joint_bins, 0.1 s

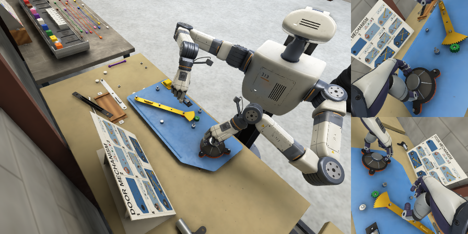R joints 117 88 -97 131 91 -69 21, 421 -300 163, 0 0 -100, 91 42 0, 22, tips 16 21 107, 16 73 108, 6 44 74, -10 40 66, -21 39 59. L joints 75 19 -72 114 55 -83 48, 467 -66 86, 0 1 -100, -75 66 1, 61, tips 15 -9 125, 24 -85 125, 6 -84 125, -10 -40 66, -22 -39 59. Torso joints 616. Base. Camera 979 69 826, -52 -37 -77, -64 77 6

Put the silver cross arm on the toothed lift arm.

128 128 128 128 128 128 128 59 128 128 128 128 128 128 128 128 128 128 128 128 128 128 128 132 127 132 127 133 125 127 161 128 128 128 128 128 128 128 128 128 128 128 128 128 128 128 128 128 128 128
